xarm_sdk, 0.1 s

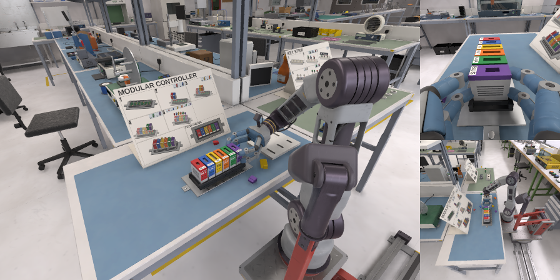R 600 73 56, 0 96 -26, 100 0 -1, 51, tips 18 -33 146, 18 34 146, -18 34 146, -18 -33 146. Base. Camera 137 493 520, 69 -46 -55, -57 -82 -4
arm.set_servo_cartesian([599.8, 73.5, 55.6, -178.2, -74.7, 88.2])
arm.set_gripper_position(347)
arm.move_thumb(18.0, -33.4, 145.9)
arm.move_index(18.4, 34.0, 146.0)
arm.move_middle(-18.4, 34.2, 146.1)
arm.move_ring(-18.4, -33.3, 146.1)
base.move(0.0, 0.0, 0.0)

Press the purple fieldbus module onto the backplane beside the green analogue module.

arm.set_servo_cartesian([599.8, 74.4, 54.5, -177.2, -74.7, 87.2])
arm.set_gripper_position(363)
arm.move_thumb(18.0, -34.6, 145.9)
arm.move_index(18.4, 35.1, 146.0)
arm.move_middle(-18.4, 35.3, 146.1)
arm.move_ring(-18.4, -34.4, 146.2)
base.move(0.0, 0.1, 0.0)
